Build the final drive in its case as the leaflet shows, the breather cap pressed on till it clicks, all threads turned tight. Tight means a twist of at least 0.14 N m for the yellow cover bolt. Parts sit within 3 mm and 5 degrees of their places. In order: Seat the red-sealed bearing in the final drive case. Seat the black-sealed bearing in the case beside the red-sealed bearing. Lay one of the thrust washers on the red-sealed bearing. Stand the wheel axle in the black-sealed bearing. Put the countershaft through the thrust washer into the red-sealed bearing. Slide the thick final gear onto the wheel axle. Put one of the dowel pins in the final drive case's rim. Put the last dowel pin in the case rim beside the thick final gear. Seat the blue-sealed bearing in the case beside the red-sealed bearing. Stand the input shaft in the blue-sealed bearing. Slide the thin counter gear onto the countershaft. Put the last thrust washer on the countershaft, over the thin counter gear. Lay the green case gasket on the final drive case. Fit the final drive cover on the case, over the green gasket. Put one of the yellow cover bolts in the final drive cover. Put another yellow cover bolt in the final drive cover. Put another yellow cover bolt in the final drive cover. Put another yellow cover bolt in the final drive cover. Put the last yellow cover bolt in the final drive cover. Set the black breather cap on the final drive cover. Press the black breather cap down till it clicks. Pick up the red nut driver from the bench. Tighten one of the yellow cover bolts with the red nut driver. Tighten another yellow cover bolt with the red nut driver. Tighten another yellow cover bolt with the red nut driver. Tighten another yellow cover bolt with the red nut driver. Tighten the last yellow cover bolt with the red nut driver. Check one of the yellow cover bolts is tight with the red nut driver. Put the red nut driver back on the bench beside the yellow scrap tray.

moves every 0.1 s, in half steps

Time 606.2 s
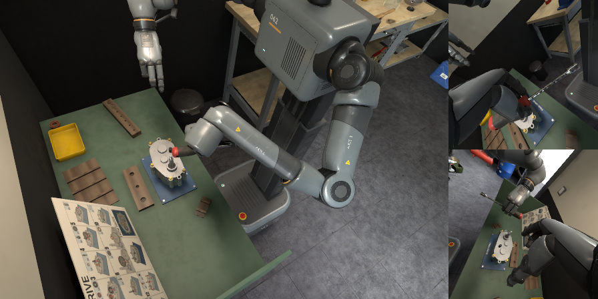C555 R462651419500600500518500402087t516490623i529602625m506586624r487540567e485616525 L501678371500600500522500402015t517472624i525440624m506441625r486439620e587651328

Rm500521501
hold
hold
Rm500502499 Le501474480
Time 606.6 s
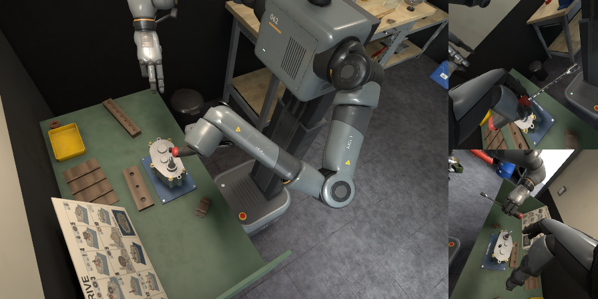C555 R462651419500600500518500402096t516487622i529606623m506606625r487540567e485616525 L501678371500600500522500403015t517472624i525440624m506441625r486439620e587651328

Le501440458
L500498500e500422452
Le497420458
Le495420464
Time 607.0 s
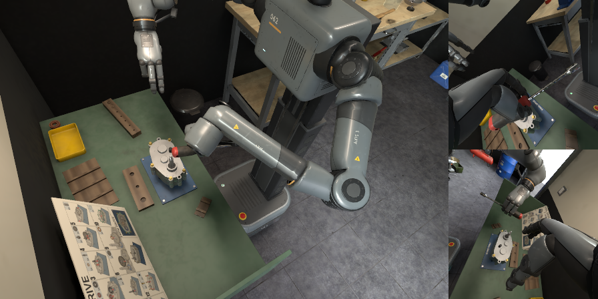C555 R462651419500600500518500402096t516487622i529606623m506607624r487540567e485616525 L501679371500600500522500402015t517472624i525440624m506441625r486439620e587636318

L500498500e492420469
Le490422477
Le487424483
Le487424487
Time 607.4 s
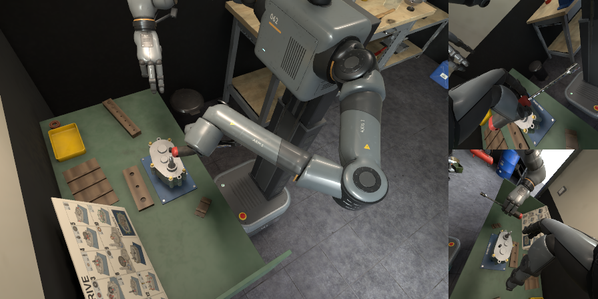C555 R462651419500600500518500402096t516487622i529606623m506607624r487540567e485616525 L501679371500600500522500402015t517472624i525440624m506441625r486439620e584619313

L500498498e484432493
Le488452497
hold
hold
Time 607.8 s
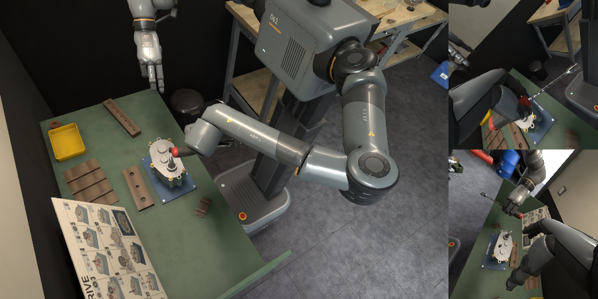C555 R462651419500600500518500402096t516487622i529606623m506607624r487540567e485616525 L501679371500600500522500403015t517472624i525440624m506441625r486439620e582609312

hold
R502500498500498500500t500505502i499495502m500494500 L498498504498500504500
R502498498500494500500t500511502i499489501m500489500 L493498510493498508500
R502496498500490500500t500511502i499489501m500488500 L491498515491496513500
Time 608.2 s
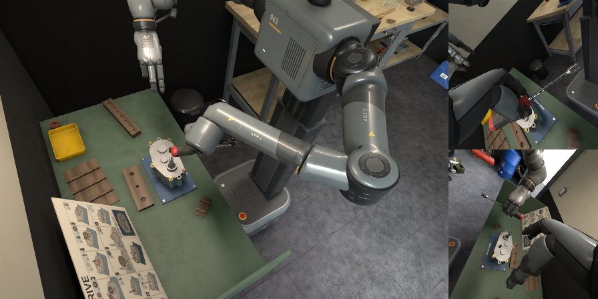C555 R463651419500600500520500402093t516491623i529601625m506601624r487540567e485616525 L501678372498600498523499403015t517472624i525440624m506441625r486439620e582609312

R502494496500488500500t500511500i499489499m500488500 L489498519489496517500
R504492494500484500500t500511500i499489500m500488500 L488498521486494521500
R505490492500480500500t500510500i499488500m500488500 L484498525484492525500
R505488492500476500500t500512500i499488500m500488500 L484498525482492529500
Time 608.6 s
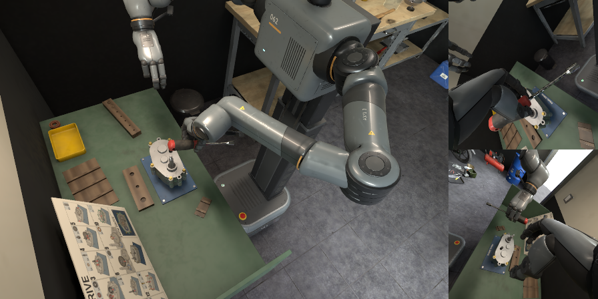C555 R463649418500600500532500405064t517505624i527586625m506586624r487540567e482618522 L497678376483598487528492404015t517472624i525440624m506441625r486439620e582608312

R505486490500474500500t500504500i500498500m500499500 L484498527482492529500
R507484490500472500500t501517499i500493500m500494499r500500498 L484498531482492531500
R507484490500470500500t500501500i500497500m500497500r500500499 L479498535482492531500
R507482488500466500500t500503500i500497500r500500501 L475498538482494531500
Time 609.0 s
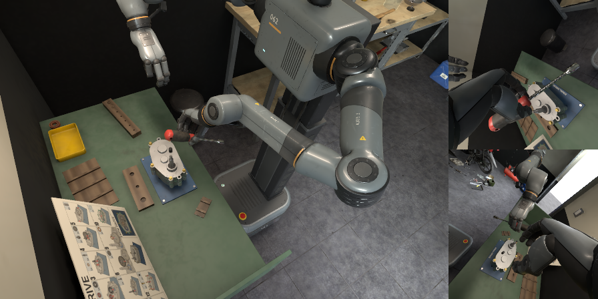C555 R465646416500600500552500414044t517518624i526578625m506579624r487540566e479620515 L492677382463589472536486408015t517472624i525440624m506441624r486439620e581615313

R507482488500466500500r500500501 L471498542483494533500
R507486488500466500500 L471500538483492533500
R507492488500464500500 L473500534483492533500
R507494486500464500500 L475500534483494533500
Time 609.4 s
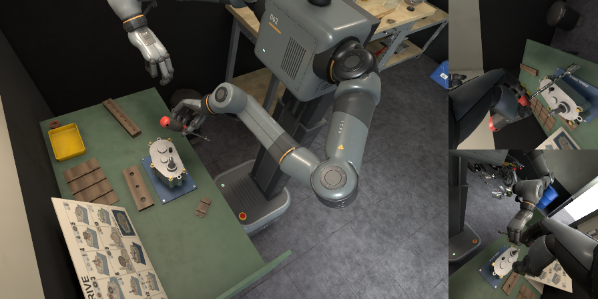C555 R466643413500600499573499431046t517516624i526578625m506578624r487540567e474621507 L485676389446574460545484412015t517472624i525440624m506441624r486439620e576629318

R507496486500466500500 L477502534483494533500
R507498488502466500500 L476502532483494533500e477552534
R507500488502466500500 L476502532483496533500
R507502488500466500500 L476500532483498533500
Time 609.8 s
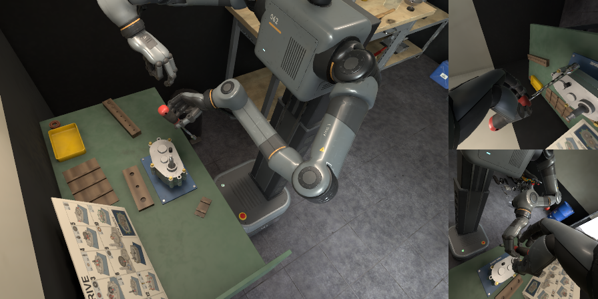C555 R468643410500600500588500453046t517516624i526578625m506578624r487540567e471622497 L479676396432553449552486416015t517472624i525440624m506441624r486439620e570641326

R507506490500468500500e490496467 L478502530485498533500
R507506490500472500500e490486473 L480502529485496533500
R507506490500474500500e491480481 L480502529485498533500
R505508492500476500500e492484477 L480500527486498531500
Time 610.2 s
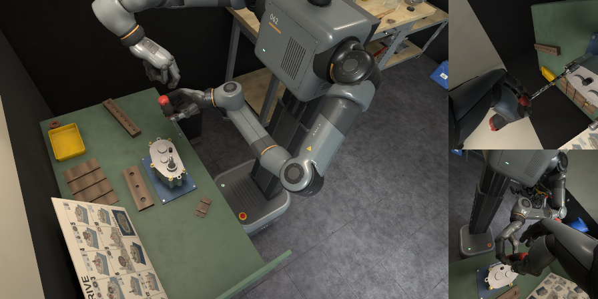C555 R469644408501600500597499474046t517516624i526578625m506578624r487540567e469620491 L474676402423529443557490418015t517472624i525440624m506441624r486439620e567650334

R505508492500478500500e493486481 L480502523488498525500
R504508494500482500500e495488486 L487506519493500519500
R504506496500486500500e497488492 L491506511495500516500
R504504496500490500500e496484494 L495514508
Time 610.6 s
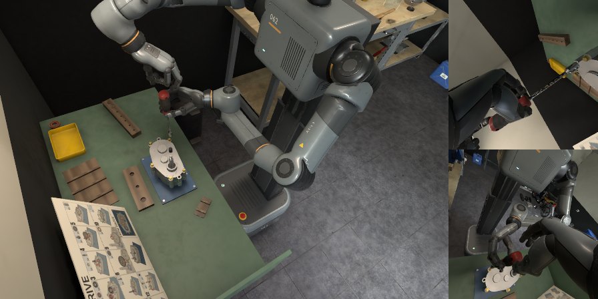C555 R470646407501600500599499488046t517516624i526578625m506578624r487540567e468617488 L470676406421512440559494420015t517472624i525440624m506441624r486439620e564653339

R502500496500494500500e496482496 L498518504498500502500
L500512502
hold
hold
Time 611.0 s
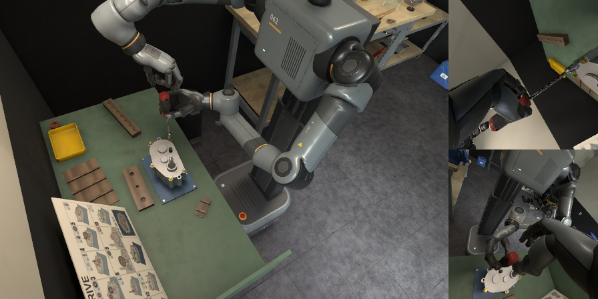C555 R470646406501600500600499491046t517516624i526578625m506578624r487540567e468615487 L470679407421511440560493420015t517472624i525440624m506441624r486439620e564654340

hold
hold
hold
R500500502
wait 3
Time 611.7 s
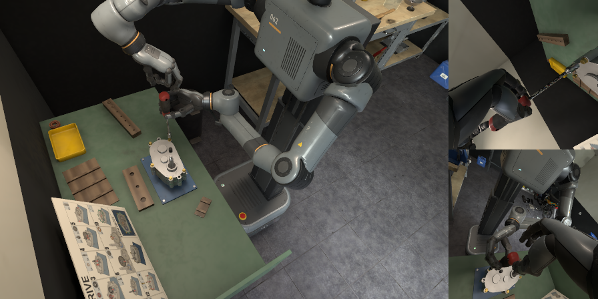C555 R470646407501600500600499491046t517516624i526578625m506578624r487540567e468615488 L470679407421511440559493420015t517472624i525440624m506441624r486439620e564654340

L500502500500504500500
L500504500500508502500
L500508500500512502500
L502510498498514500500
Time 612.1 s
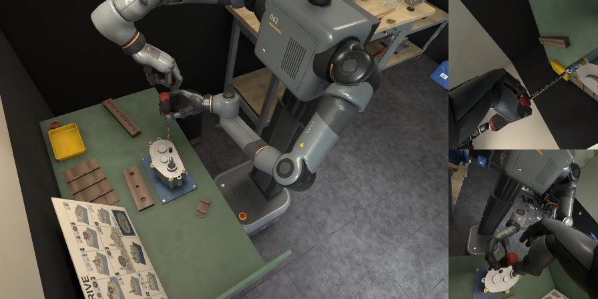C555 R470646407501600500600499490046t517516624i526578625m506578624r487540567e468615488 L470680407417510446554494416015t517472624i525440624m506441624r486439620e565653339

L502508498498514500500
L502506498500510500500
L500506500500506500500
L500506500500504500500
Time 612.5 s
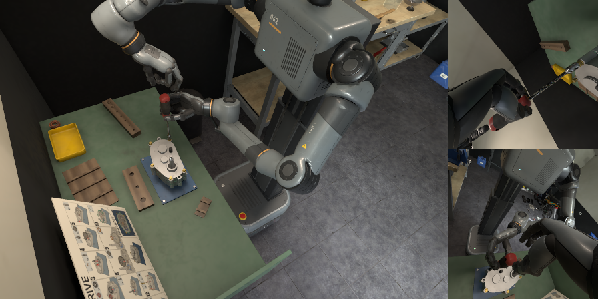C555 R470646407501600500600499490046t517516624i526578625m506578624r487540567e468615488 L470681407413510451548493413015t517472624i525440624m506441624r486439620e566651336

L500504500
L500504500500502500500
L500504500500508500500
L502504498500514500500
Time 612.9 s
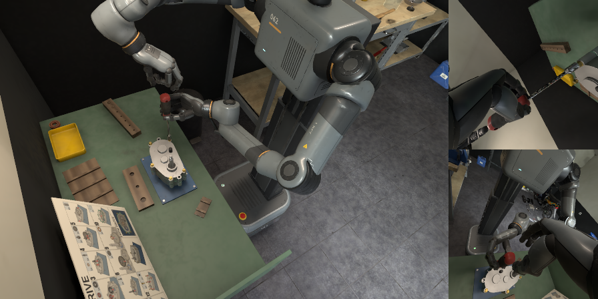C555 R470646407501600500600499491046t517516624i526578625m506578624r487540567e468615488 L470682407411510455544493411009t516468623i524443623m506443624r486439620e566650335

L502504496500520500500t503476491i499513495m500506497
L500502496500522500500
L500502496500522500500
L500502498500518500500i499515495
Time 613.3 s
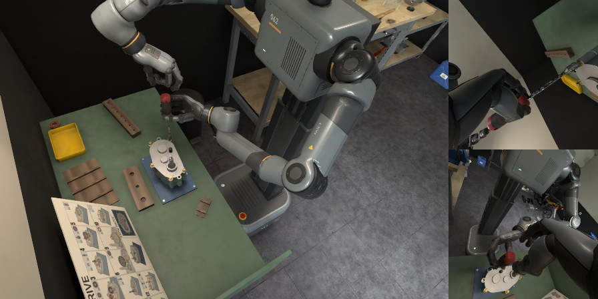C555 R470646407501600500600499491046t517516624i526578625m506578624r487540567e468615488 L470682407405509470530493405010t516469623i525442624m506443624r486439620e567645330

L500504498500510498500
hold
L500500500t503487496i499514495m500502500r500501500
hold
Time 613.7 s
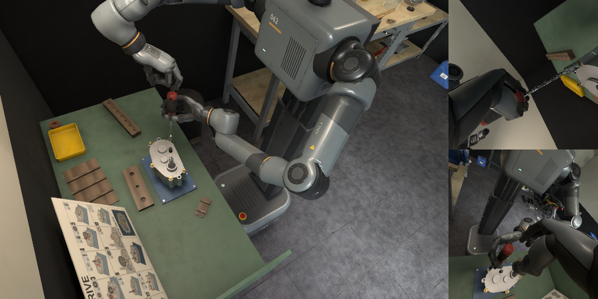C555 R470646407501600500600499490046t517516624i526578625m506578624r487540567e468615488 L470682407404510472527493404000t516459621i524445624m506448622r486441620e568644329

R500500500500502500500t500497500i500503500m500503500 Lt503486495i499514494m500502500
R504500500498516500500 Lt504485494i499515493m500502499r500501500
R506502504496534502500
R509506509496558502500
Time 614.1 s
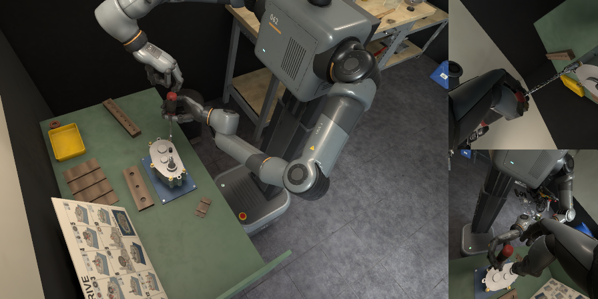C555 R471646407500600498596500472051t517513624i527581625m506581624r487540567e468615492 L470682407404510472527494404000t516460621i524446623m506449622r486442620e568644329

R513508511494578500500
R515510513492590499500
R515512513490598501500e552464614
R517512511490602501500e560444609
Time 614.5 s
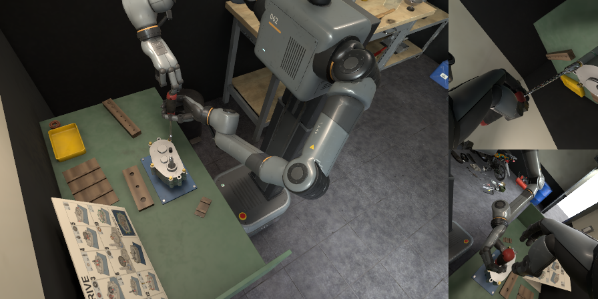C555 R473649410496600495556498417051t517513624i527581625m506581624r487540567e476611514 L470682407404510472527493404000t516460621i524446623m506449622r486442620e568644329

R517510509490596501500
R516506505492562499500
R510502501496526500500
R500502498498512500500
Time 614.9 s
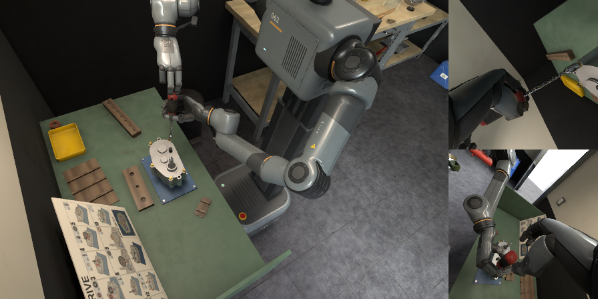C555 R476650411494600493520494402051t517513624i527581625m506581624r487540567e484603526 L470682407404510472527493404000t517459621i524446623m506449622r486442620e568643329

R498504500500510500500
R500504500500508500500
R504502502498508500500
R508502499500506500500
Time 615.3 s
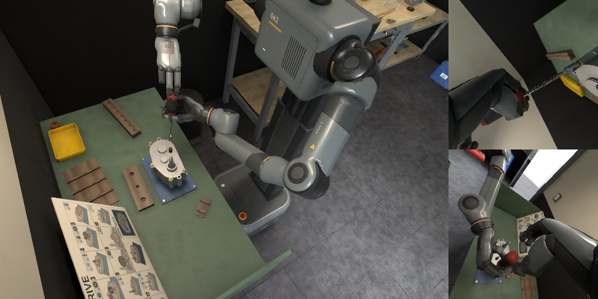C555 R476650411493599493513493401051t517513624i527581625m506581624r487540567e485602527 L470682407404510472527493404000t516459621i524446623m506449622r486442620e568643329

R517504489502500502500e491564487
R517502485500500502500e494632479 Le496498498
R498498500498510500500e516662477
R485496509498514502500e533672460
